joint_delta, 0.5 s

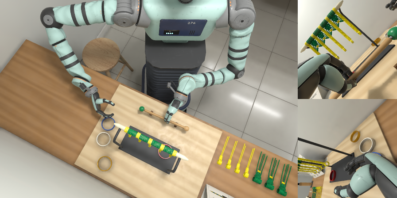R joints 6 92 -43 113 38 31 134, 409 -311 934, 29 95 10, 80 -18 -57, 40, tips 13 13 105, 18 66 105, 4 66 105. L joints 28 19 -56 116 -5 -69 73, 439 -46 876, 51 -24 -83, -75 35 -56, 7, tips 13 -30 104, 17 -49 105, 4 -49 105. Torso joints 252. Base. Camera 659 -131 1895, -30 -1 -95, -1 100 0

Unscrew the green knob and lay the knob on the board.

R500499500500500500500501t500499500i500500500m500500500 L587455544458596469454493t501488496i500509497m500505497 B500500500
